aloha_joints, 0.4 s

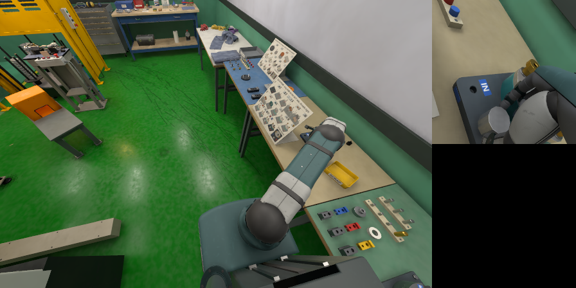R joints 56 71 55 18 0, 492 -619 50, 0 1 -100, 55 -84 -1, 25, tips 16 19 124, 16 74 126, 7 44 73. Torso joints 694. Base. Camera 13 158 818, 59 -12 -80, -20 -98 0
[0.982, 1.232, 0.961, 0.311, 0.008, 0.26, 0.016, 0.019, 0.124, 0.016, 0.074, 0.126, 0.007, 0.044, 0.073, 0.694, 0.000, 0.000, 0.000]

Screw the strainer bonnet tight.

[0.982, 1.232, 0.961, 0.311, 0.009, 0.10, -0.002, 0.031, 0.124, 0.032, 0.063, 0.125, 0.006, 0.044, 0.073, 0.694, 0.000, 0.000, 0.000]
